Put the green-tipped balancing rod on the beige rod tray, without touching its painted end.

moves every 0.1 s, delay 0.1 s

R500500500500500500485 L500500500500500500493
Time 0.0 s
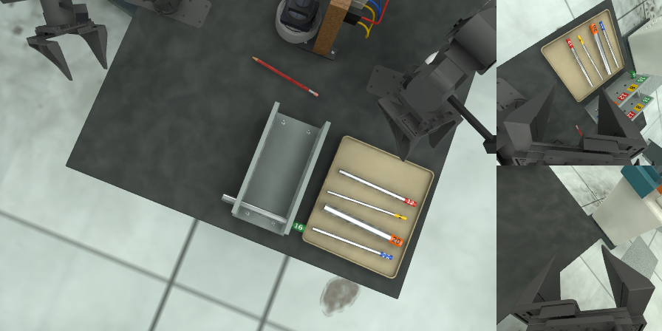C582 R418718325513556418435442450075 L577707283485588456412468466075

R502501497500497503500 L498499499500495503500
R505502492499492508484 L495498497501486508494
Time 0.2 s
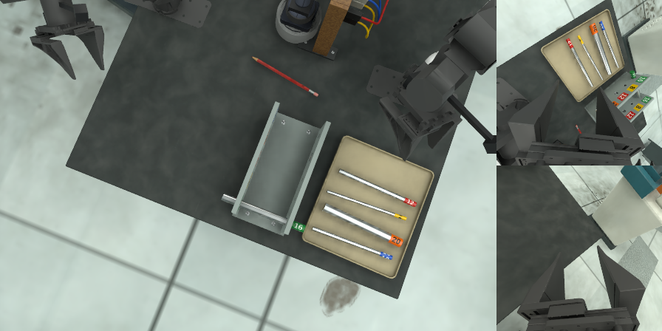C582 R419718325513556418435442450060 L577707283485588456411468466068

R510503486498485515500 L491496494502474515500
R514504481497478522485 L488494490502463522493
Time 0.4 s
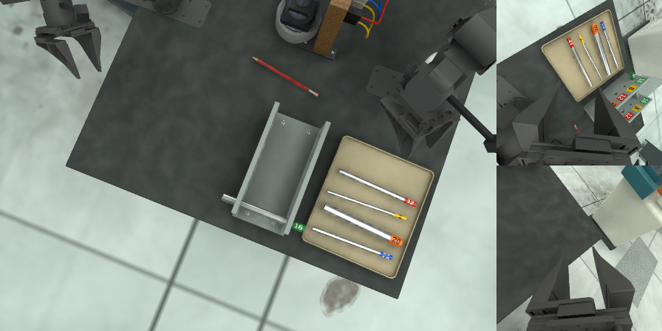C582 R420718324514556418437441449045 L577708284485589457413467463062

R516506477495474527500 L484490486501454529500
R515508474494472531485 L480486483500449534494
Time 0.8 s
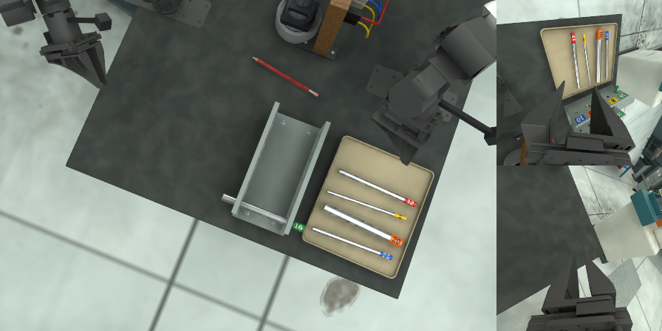C582 R427719318524556421464429439015 L574708281484588455440455434049

R516509465490471534500 L467488481502446540500
R516509463489472534500 L466490480503446541500
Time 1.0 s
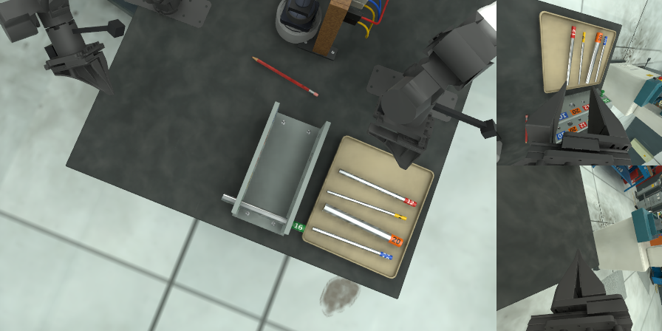C582 R431721314529556423483423438000 L571707279482586452464449422042

R516509461488472534500 L465493479504446542500
R516509459487472533500 L464494478504447543500
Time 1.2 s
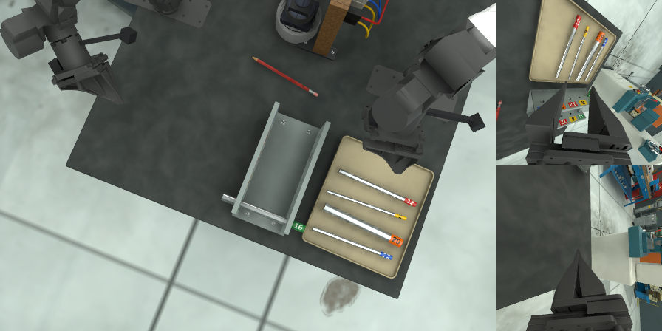C582 R436722309533557424502420441000 L566706277480584450491447416042

R516508458485472533500 L464494478505448544500
R516507457484472532500 L463495478506449544500
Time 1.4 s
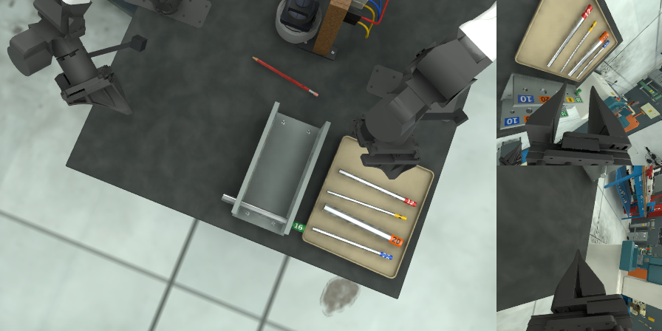C582 R440723304536557427521418447000 L563707274479582447519450416042

R517506458483472532500 L462497478507450545500
R518505459482472531500 L462499479507451546500
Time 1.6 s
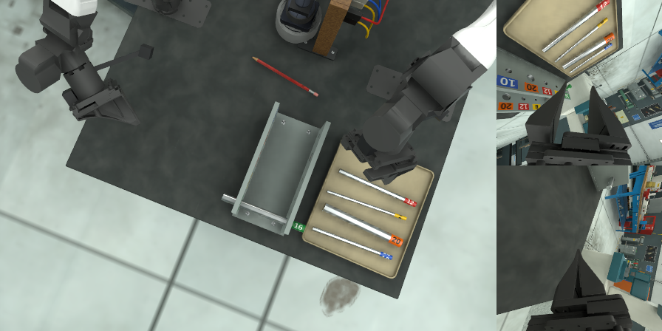C582 R444725299540557428538419456000 L559707271478580444546458422042

R519505459481472531500 L462502479508452547500
R520506460480472530500 L463503479508453548500
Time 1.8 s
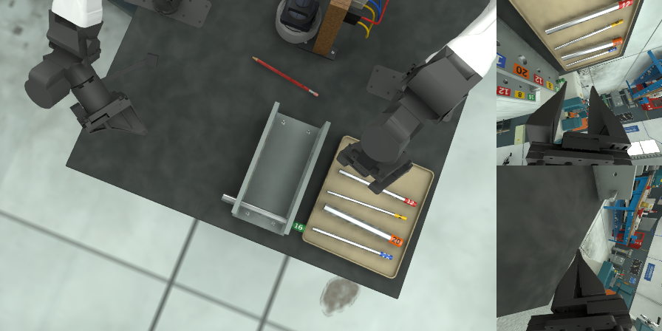C582 R448725294543557430553422469000 L555708269476577441568470433042

R522507461480471530500 L464508480510454548500
R523507461479471529500 L465515482512456548500
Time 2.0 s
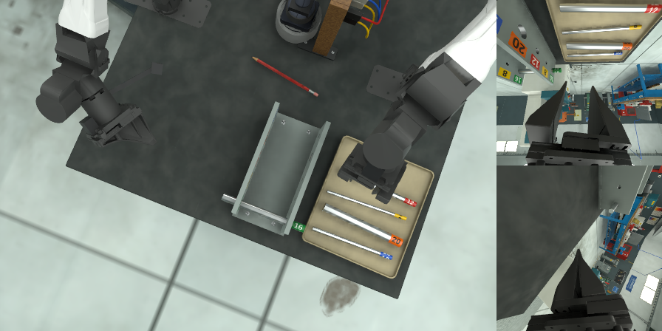C582 R453726289546557432566427483000 L551708266473573438585488449042

R524507461478471528500 L465519483513457548500
R525506460477471528500 L465519481513458548500
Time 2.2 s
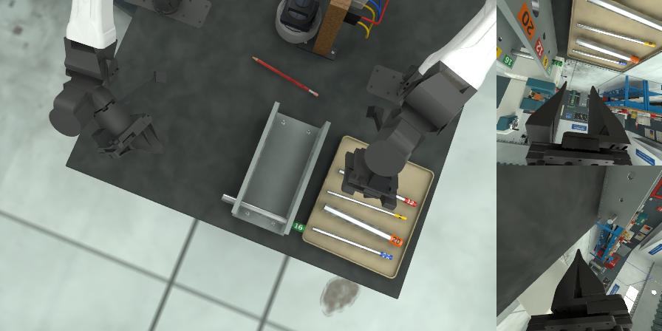C582 R457728285549557434575434499000 L548710264471571436594507466042

R526506461477471527500 L465518480513458550500
R527506462476471527500 L467516479513458551500
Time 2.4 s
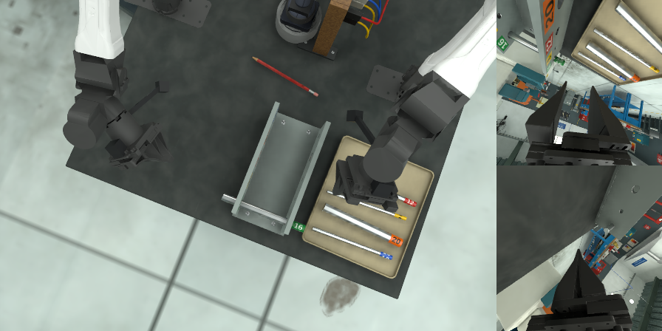C582 R462729280552556436581443516000 L544714263470570435595527485042

R527506465475471526500 L470515479513458552500
R526506468474471525500 L472514480513459552500
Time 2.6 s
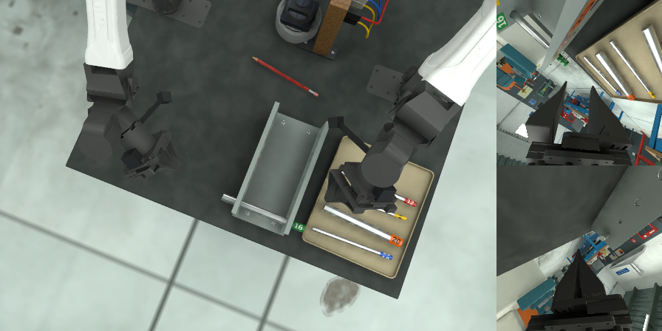C582 R467729276555556438583454533000 L541718261469568434589546504042

R524506472474471524500 L474510481513461552500
R522505475474472523500 L476507482513463551500
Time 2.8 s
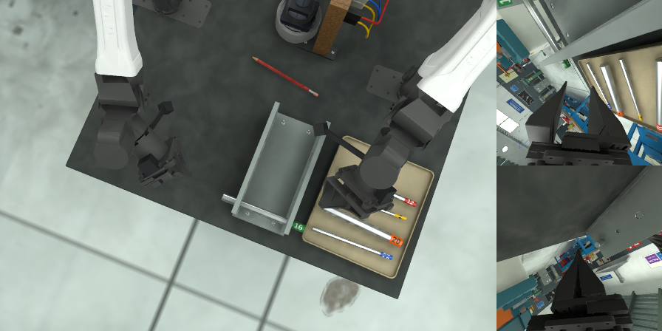C582 R472731273558555440581467548000 L538722259467566432576561523042

R519503478476475520500 L479503482511467546500
R516501481479480517500 L482499483508472540500
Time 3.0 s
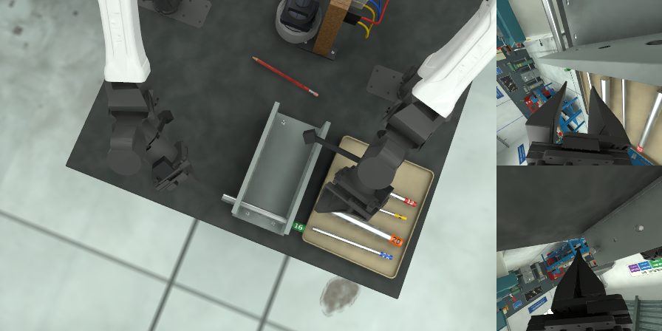C582 R475732271561555443576479561000 L535725258466564431557572538042

R512500483484485513500 L485496485505479532500
R507499486488490509500 L488493488503486523500
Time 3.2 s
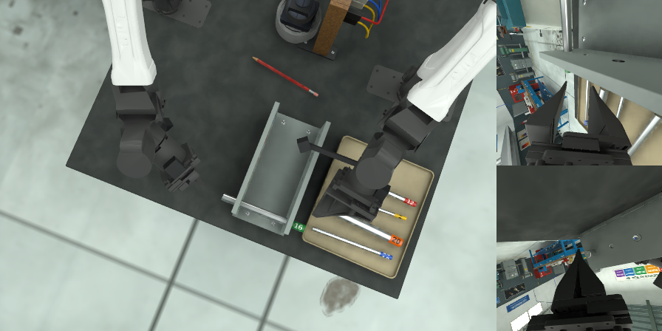C582 R478732270563554444571490570000 L533727257464562430539578548042

R504498487491494506500 L492493491501491516500
hold
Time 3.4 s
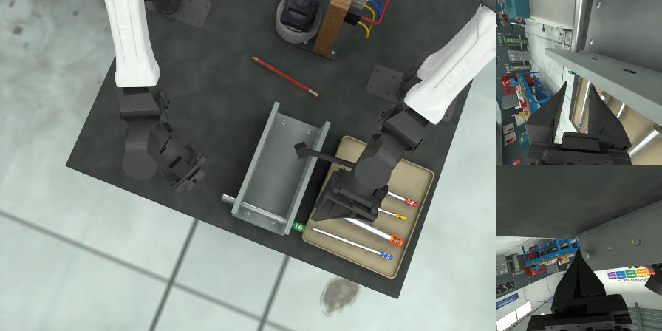C582 R479732269563554445568496573000 L532726255463559428528581552042

hold
hold
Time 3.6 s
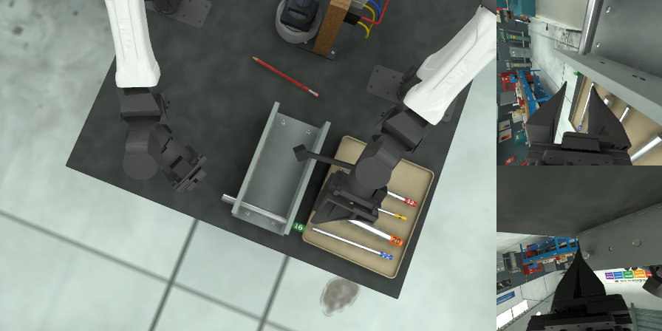C582 R479732268564554445567498574000 L531725254462557427523582552042

R502500492497499502500 L498502499500499502500
R506499487494498502500 L492498496498499502500
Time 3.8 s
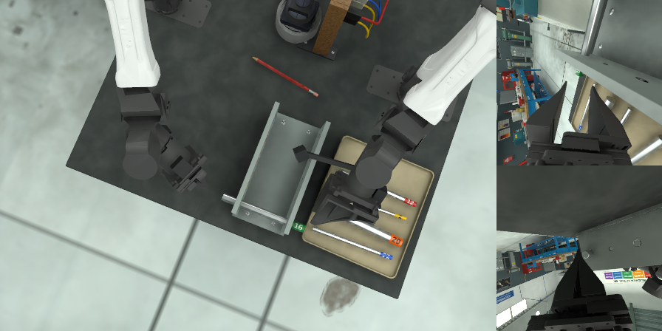C582 R479732268564554444567499575000 L531724254462556427522583552042

R511498481492497502500 L486495493497500502500
R517497477491497501500 L481495491496500502500
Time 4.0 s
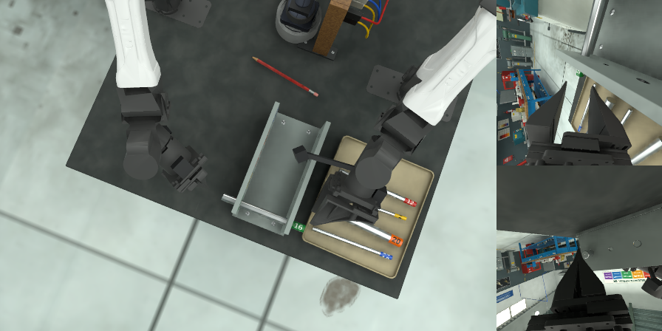C582 R480732268564553444566499575000 L531724254462556427521583552042

R522496476491498501500 L478494489495500503500
R526494477492498500500 L477492486494500503500
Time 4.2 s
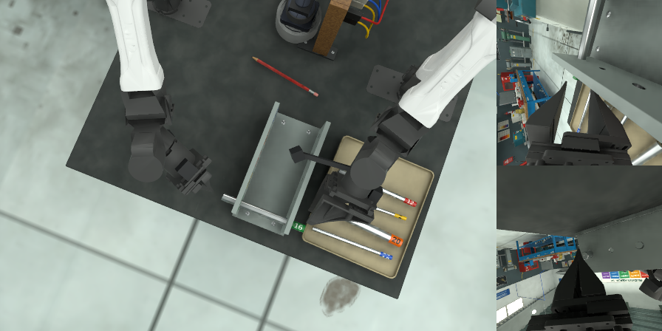C582 R482732266565552444565501576000 L529726254462557427523582552042

R530493479493499499500 L478492485494500504500
R530492480 L480493484
